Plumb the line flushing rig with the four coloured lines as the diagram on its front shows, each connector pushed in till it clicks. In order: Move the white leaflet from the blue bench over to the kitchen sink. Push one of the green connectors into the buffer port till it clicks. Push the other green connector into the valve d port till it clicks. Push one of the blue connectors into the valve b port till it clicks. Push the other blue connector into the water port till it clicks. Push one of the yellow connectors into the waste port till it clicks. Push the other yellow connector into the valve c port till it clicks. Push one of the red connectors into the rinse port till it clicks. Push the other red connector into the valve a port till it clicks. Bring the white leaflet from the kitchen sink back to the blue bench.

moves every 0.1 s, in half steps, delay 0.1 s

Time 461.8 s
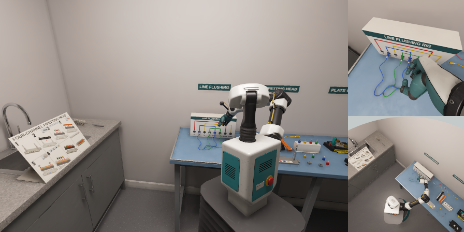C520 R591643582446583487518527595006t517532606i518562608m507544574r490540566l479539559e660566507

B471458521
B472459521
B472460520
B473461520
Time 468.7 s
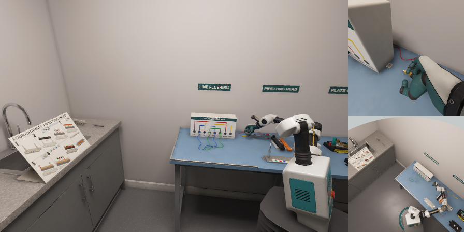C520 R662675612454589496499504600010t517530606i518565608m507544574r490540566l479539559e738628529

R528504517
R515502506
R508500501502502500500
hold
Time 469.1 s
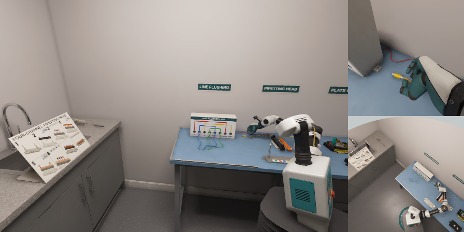C520 R669676617455589501502500600010t517530606i518565608m507544574r490540566l479539559e740634529

R501496494
hold
hold
hold
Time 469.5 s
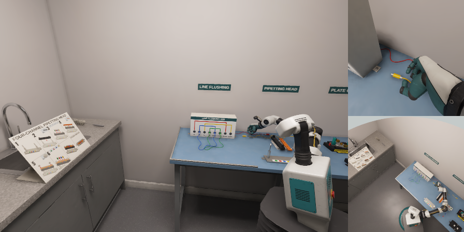C520 R669676617454589501503500600010t517530606i518565608m507544574r490540566l479539559e741635529

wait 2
R503496494
hold
R501498494
hold
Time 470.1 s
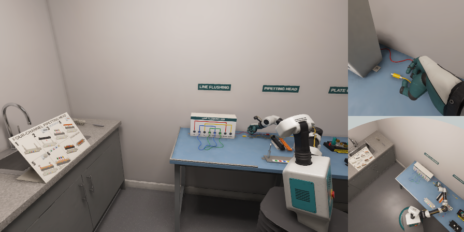C520 R669676617454589501503500600010t517530606i518565608m507544574r490540566l479539559e741636529

hold
R498504498500498500500
R492512501
R485524506500498498500
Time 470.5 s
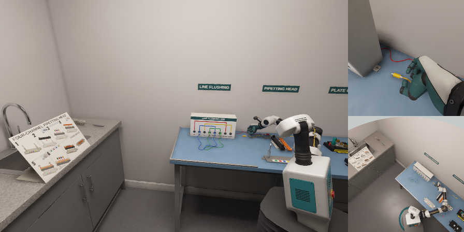C520 R669678618454589501502500600010t517530606i518565608m507544574r490540566l479539559e740635529

R481532508
R485534506500498500500
R492526501
R498516498
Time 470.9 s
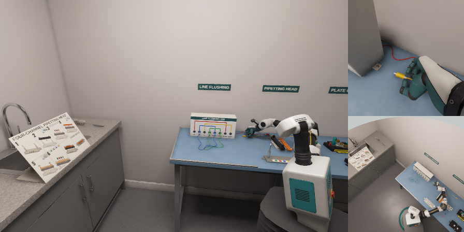C520 R665685620455589500501500600010t517530606i518565608m507544574r490540566l479539559e735628532

R500508496
hold
hold
R501500494
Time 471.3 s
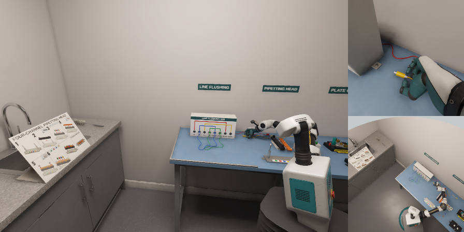C520 R665686620455589500501500600010t517529606i518565608m507544574r490540566l479539559e734628532

Rt500505500i500495500
R501502494
Ri500495500
Ri501495500
Ri501495500
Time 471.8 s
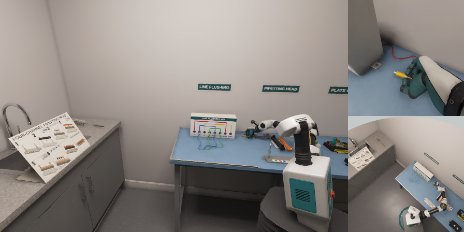C520 R665687620454589500501500600002t518534606i518559608m507544574r490540566l479539559e734628532

Rt500501500
Rt499502500i500496500
Rt500499500i500499500
Rt500502498i500497498m500500498r500500498l500501499
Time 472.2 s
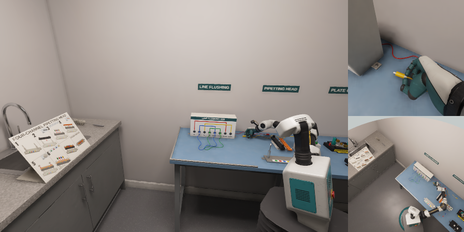C520 R665687620454589500501500600001t518535606i519556608m507544574r490540566l479539559e734628532

Rt500503498i501497498m500500497r500500497l501501497
Rt500505498i501496498m500500497
Rt500504499m500500497r500500497
Ri500497499m500500497r500500497l500500498
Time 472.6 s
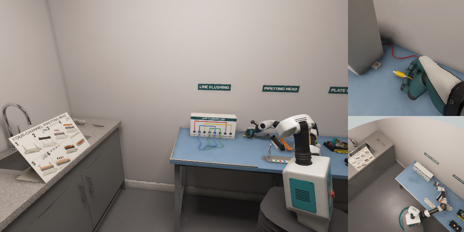C520 R665687620455589500501500600000t518536605i520554606m507544571r490540563l479540556e734628532

Rm500500497l500500498
Rm500500497r500500497l500500498
R500496496t500504499i501497499m500500497l500501498
R501490494m500500497r500501497l500501498
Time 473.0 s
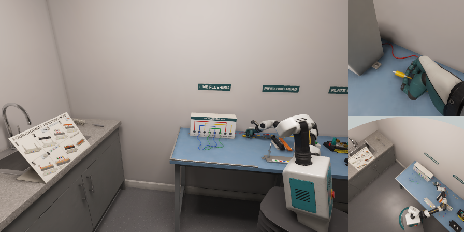C520 R665687620455589500501500600000t518536605i519554606m507544567r490540560l479540554e734628532

R501482494498500500500m500500497l500501498
R501464494498502502500t500502499i500497499m500501498
R500446496498504504500t500501500i500498500m500501500r500501500l500501500
R500428496497504506500m500500502r500501501l500500501
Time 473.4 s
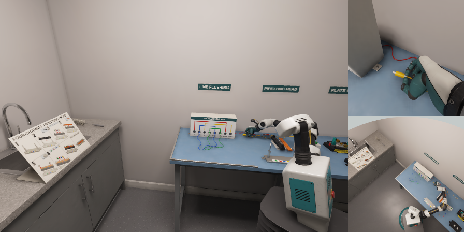C520 R665681620454589499502502600000t518536605i519554607m507545564r490541557l478541552e735626532

R502412496495504510500m500499503r500500502l501500502
R509396495495506513500i500498499l501499502
R513386493496508516500
R517382490496508518500
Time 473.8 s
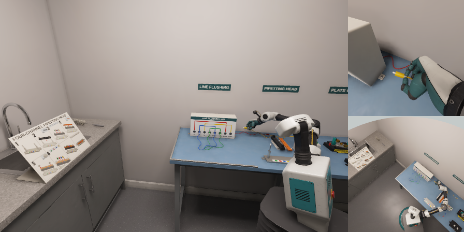C520 R666661620446584499506505600000t518536606i519554608m507544567r490541560l479540554e736622529

R523378490496508522500
R525380489495508526500
R527380489497508528500
R528380487499508532500
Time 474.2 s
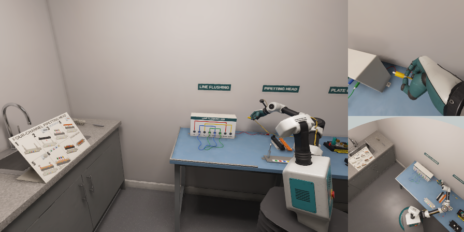C520 R670639619434575500510510599000t518536606i519554608m507544567r490541560l479540554e738619527

R528380487502506534500
R528380487504506537500
R528382487506506537500
R527382489506508537500
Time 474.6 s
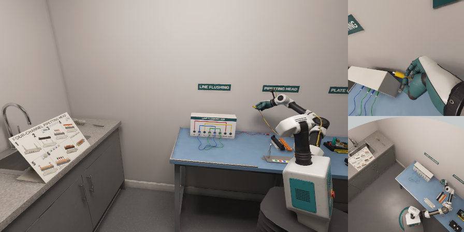C520 R676614617418557504513511599000t518536606i519554608m507544567r490541560l479540554e741617523

R526382487508508537500
R526382487510508537500
R526384487512508536500
R526388487512508536500
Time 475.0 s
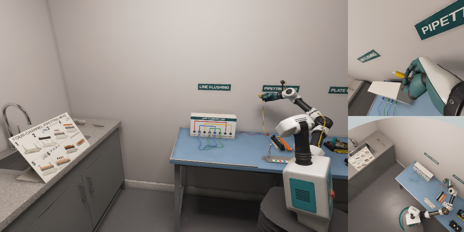C520 R681587615406530513516508598000t518536606i519554608m507544567r490541560l479540554e742613520

R526394485512508534500
R526406487510506533500
R521414488509506531500
R515426492507506529500
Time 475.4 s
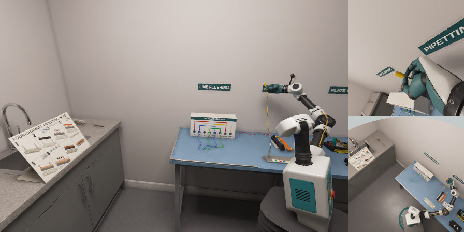C520 R686566614402507519519505598000t518536606i519554608m507544567r490541560l479540554e742610517

R511430493505506527500m500500501r500500501
R505432492505504527500
R501432488505504525500
R494434483504502523500t500503499
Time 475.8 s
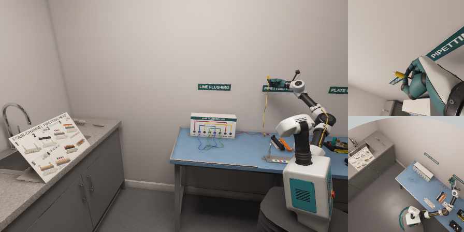C520 R688551613403488522521506597000t518536606i519554608m507544568r490541560l479540554e741606516

R488434477504500521500
R479434468504498521500
R470434459504494519500
R462440446502488514500
